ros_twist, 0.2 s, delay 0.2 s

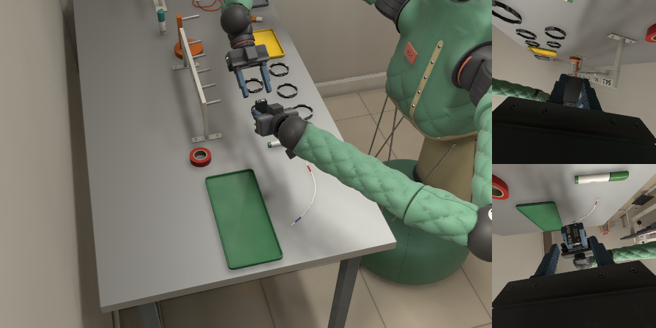R 675 -34 983, 5 81 -59, -100 1 -7, 58. L 679 11 940, 2 -92 -40, 100 -1 7, 29. Camera 1184 1106 2021, -26 -63 -73, -92 39 -1

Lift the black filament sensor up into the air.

right_twist: {linear: {x: 0.001, y: 0.027, z: -0.017}, angular: {x: 0.00, y: 0.00, z: 0.00}}
right_gripper: {position: 0.058}
left_twist: {linear: {x: 0.000, y: 0.000, z: 0.000}, angular: {x: 0.00, y: 0.00, z: 0.00}}
left_gripper: {position: 0.002}
